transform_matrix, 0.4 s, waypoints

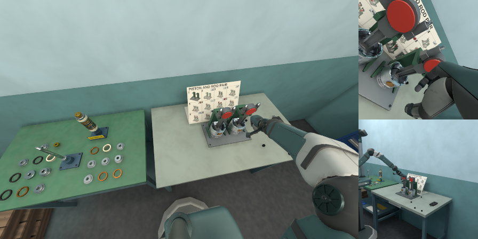R 453 515 233, 33 -6 -94, 24 97 3, 18, tips 15 23 125, 15 70 125, 6 44 74. Base. Head 79 55. Camera -46 244 842, 11 56 -82, 98 -19 0
matrix: -0.913 0.244 0.326 0.453 0.239 0.969 -0.056 0.515 -0.330 0.027 -0.944 0.233; gripper: 0.018; thumb: 0.015 0.023 0.125; index: 0.015 0.070 0.125; middle: 0.006 0.044 0.074
base: 0.000 0.000 0.000
head: 1.381 0.961

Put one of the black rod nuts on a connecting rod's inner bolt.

matrix: -0.867 0.391 0.311 0.573 0.372 0.921 -0.118 0.483 -0.332 0.013 -0.943 0.124; gripper: 0.019; thumb: 0.016 0.023 0.125
